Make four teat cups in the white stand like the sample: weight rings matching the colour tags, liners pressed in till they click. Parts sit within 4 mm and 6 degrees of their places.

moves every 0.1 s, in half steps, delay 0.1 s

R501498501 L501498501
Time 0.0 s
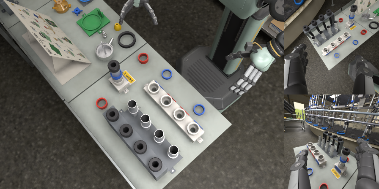C568 R483736432500508400402479499126t500425645i523574647m500574647r477574647e516784542 L570716357434573483498521598126t500576645i523426647m500426647r477426647e680699355

R501494501 L503494503e500496500
R500482503e500484500 L503482503e500484500
R501466504e500468500 L500466503e500466500
R503452503e496458498 L501452501e507446507
R503446503e490454498 L503448503e512436513
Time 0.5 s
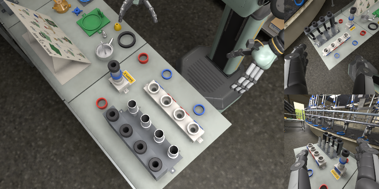C568 R483731432500508400402479499126t500425645i523574647m500574647r477574647e515780542 L570711357434573483499521598126t500576645i523426647m500426647r477426647e680695355

R501448501e492454500 L503448503e509442510
R500456503e497458500 L500456503e503454503
R500462503e503460500 L500460503e497462497
R501462501e503460500 L501460501e497464497
R501458501e501460499 L501458501e500460500
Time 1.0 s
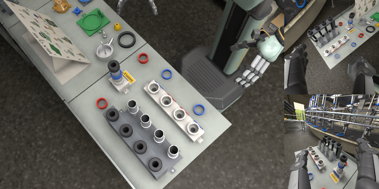C568 R483720432500508400402479499126t500425645i523574647m500574647r477574647e514768542 L570700357434573483498521598126t500576645i523426647m500426647r477426647e681681357

R503462503e506460500 L503462503e495468494
R501476504e511470501 L501476504e487490485
hold
L501500501
hold
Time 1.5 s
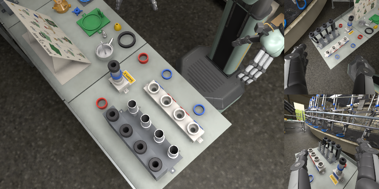C568 R483713432500508400402479499126t500425645i523574647m500574647r477574647e516760542 L570693357433573483498521598126t500576645i523426647m500426647r477426647e679675355

hold
hold
B503498501
R501498501 B511490504
B523480508
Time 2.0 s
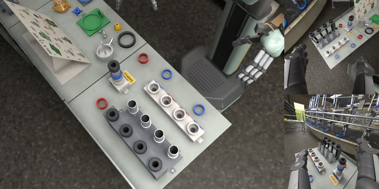C568 R483712432500508400402478499126t500425645i523574647m500574647r477574647e515760542 L570692357433573483498521598126t500576645i523426647m500426647r477426647e679675355

B533471511
B537467512
B535468512
B529475510
B517486506
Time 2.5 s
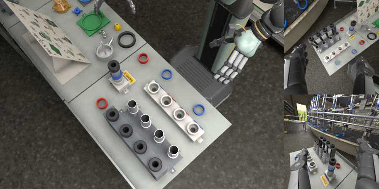C568 R459713428504508400402479495126t500425645i523574647m500574647r477574647e491760540 L549693357435573480494522597126t500576645i523426647m500426647r477426647e663675360

hold
hold
hold
hold
hold
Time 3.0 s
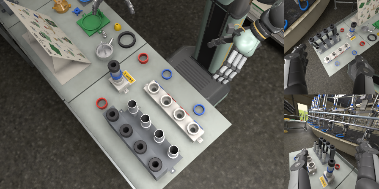C568 R460712427505508400403478494126t500425645i523574647m500574647r477574647e485760539 L550692357434572480493522597126t500576645i523426647m500426647r477426647e658676360

hold
hold
hold
hold
hold
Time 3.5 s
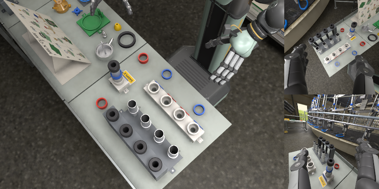C568 R458712427505508400402479494126t500425645i523574647m500574647r477574647e485760539 L548693357435573480494521597126t500576645i523426647m500426647r477426647e658675360

hold
L498500501
L497500500503498500500
L497502500504498502500
L496502498505496503500e496512493
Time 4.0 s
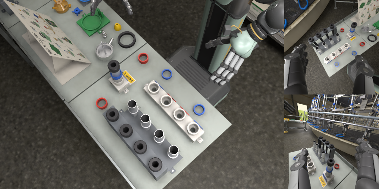C568 R458712427505508400402479494126t500425645i523574647m500574647r477574647e485760539 L548693356435573480493520598126t500576645i523426647m500426647r477426647e658675360

L493502495508496504500
L491504495511496504500e495510494
L488508495512494505500e488516489
L485508494512494505500e488516489
L482508494514494504500e488518489
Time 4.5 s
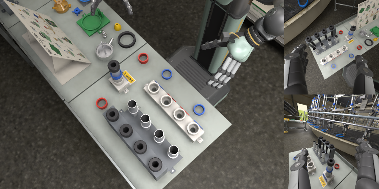C568 R458712427505508400402479494126t500425645i523574647m500574647r477574647e485760539 L545695354432572484488510599126t500576645i523426647m500426647r477426647e656679358

L479510494517494504500e484518487
L476512493517492504500e480518485
L472514494515492503500e476516483
L469516494515492503500e472514482
Re500498500 L468518495517492502500e471512480
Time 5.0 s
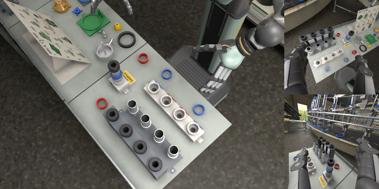C568 R458712427505508400403479494126t500425645i523574647m500574647r477574647e485760539 L538698352431571491482495598126t500576645i523426647m500426647r477426647e652683354

L466520497517492499500e468510480
L463520496514492499500e465506479
L462522495513492497500e465500479
L462524495515492496500e464498481
L463524496513490494500e462490482
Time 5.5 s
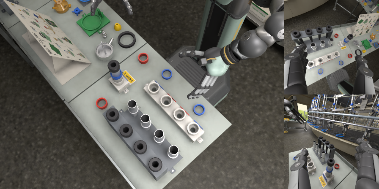C568 R458712427505508400402479494126t500425645i523574647m500574647r477574647e485760539 L528704350432573497475481595126t500576645i523426647m500426647r477426647e643684349

L465526495509490492500e458486483
L467526491506490492500e459484485
L470528488505488491500e462482485
L475528485504486489500e463470489
L479526481501486489500e464470491
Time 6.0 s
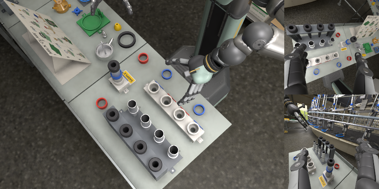C568 R458712427504508400402479494126t500425645i523574647m500574647r477574647e485760539 L519712347438579496463475590126t500576645i523426647m500426647r477426647e633681344

L484524477498486488500e468468493
L490524475498484488500e471466496
L494520471495484488500e473460499
L498516466494484489500e474462500
L502512462492482491500e478464502
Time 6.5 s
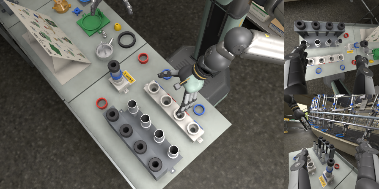C568 R458712427505508400402479494126t500425645i523574647m500574647r477574647e485760539 L515719339449585487449482584126t500576645i523426647m500426647r477426647e625671343

L508510462492482491500e481468502
L511506460492484491500e485466504
L514504460491484492500e485464507
L515502462491484492500e487470506
L516500466492486494500e489472506
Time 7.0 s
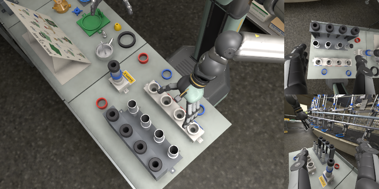C568 R458712427505508400402479494126t500425645i523574647m500574647r477574647e485760539 L517721328458587475436491576126t500576645i523426647m500426647r477426647e621662344

L516496469492488496500e494474508
L516496472492490496500e495478507
L514496479495490497500e494482505
L510496484496492498500e493486504
L507496489
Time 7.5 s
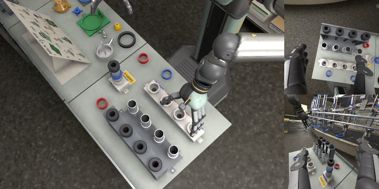C568 R458712427505508400403479494126t500425645i523574647m500574647r477574647e485760539 L522721319465587465427499568126t500576645i523426647m500426647r477426647e620656346

L505496496499498498500
hold
L501498502
hold
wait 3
L502496506
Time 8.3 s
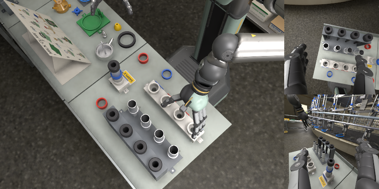C568 R458712427505508400402479494126t500425645i523574647m500574647r477574647e485760539 L522721317467587463426500567126t500576645i523426647m500426647r477426647e619655346

hold
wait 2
Li500499500r500499500
Li500493497r500493497
Li500486493r500486493
Li500482490r500482490
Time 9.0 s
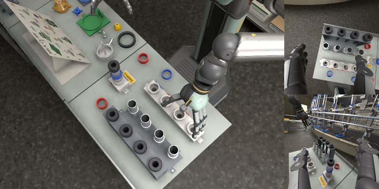C568 R458712427505508400402479494126t500425645i523574647m500574647r477574647e485760539 L522720318467587463426500567126t500576645i523422645m500426647r477422645e619655346

Li500479487r500479487
Li500485489r500485489
Li500490492r500490492
hold
hold
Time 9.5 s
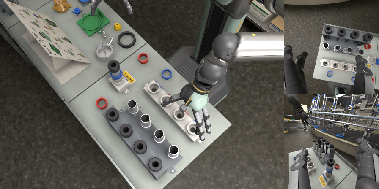C568 R458712427505508400402479494126t500425645i523574647m500574647r477574647e485760539 L522720318467587463426500567126t500576645i523400631m500426647r477400631e619655346

L502512499498502501500t500497500m500503500
L502528493498504501500t500494500m500506500
L502552483500508500500t500491500m500509500
L503574475500512500500t500490500m500510500
L502590470500514500500t500490500m500511500
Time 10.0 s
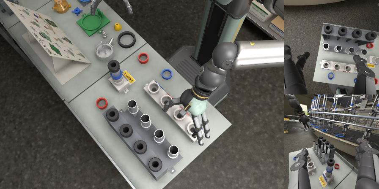C568 R458712427505508400402479494126t500425645i523574647m500574647r477574647e485760539 L522729315465587465429500571117t500568645i523398629m500434647r477398629e620658345

L503594469498516501500t500492500m500511500
L504594471498518501500t500493500m500511500
L503592472500518503500t500494500m500511500
L503590472500518503500t500494499m500511500
L503582475498514501500t500493499m500511500
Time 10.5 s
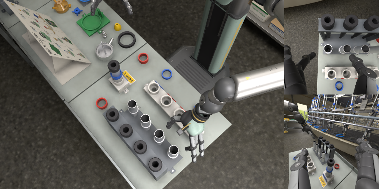C568 R458712427505508400403479494126t500425645i523574647m500574647r477574647e485760539 L522755306460587471441500581089t500558646i523398629m500450647r477398629e622670342

L500562482500510500500t500492499m500511500
L500538490t500491500m500505500
L500514497498502501500t500491500m500505500
Lt500491500m500504500
Lt500491500
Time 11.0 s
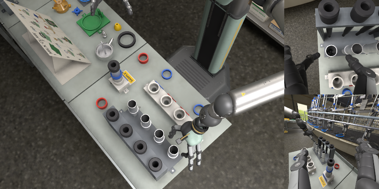C568 R458712427505508400402479494126t500425645i523574647m500574647r477574647e485760539 L522767302458586473446500584068t500547645i523398629m500461647r477398629e620676341

Lt500501500m500501500
Lt500493499i500502502m500515497r500502502
Lt500499500i500499500m500501500r500499500
Lt500495500m500498500
L500498503
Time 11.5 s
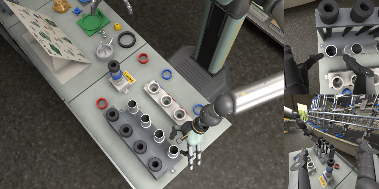C568 R458712427505508400402479494126t500425645i523574647m500574647r477574647e485760539 L522767302458586473446500584053t500540645i523398629m500470646r477398629e620676341

hold
hold
hold
L491506495
L484516490
L484532490
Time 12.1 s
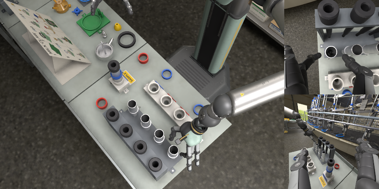C568 R458712427505508400403479494126t500425645i523574647m500574647r477574647e485760539 L521768301458586473446500584056t500538645i523399630m500464646r477399630e619676341

L486544493t500498500m500502500
L495544497t500495500m500505500
L500532500t500492500m500508500
L503516503t500489500m500511500
Lt500497499m500504499
